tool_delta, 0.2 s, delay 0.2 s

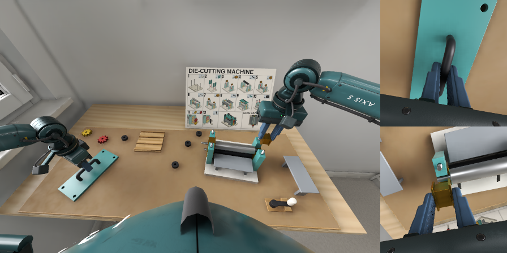R 258 357 315, 0 100 0, -99 0 17, 26. L -394 493 273, -1 100 0, -89 -1 45, 11. Base. Camera 540, 0 71 71, 100 0 0

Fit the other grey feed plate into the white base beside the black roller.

R500500521500500501474 L500500500500500500489
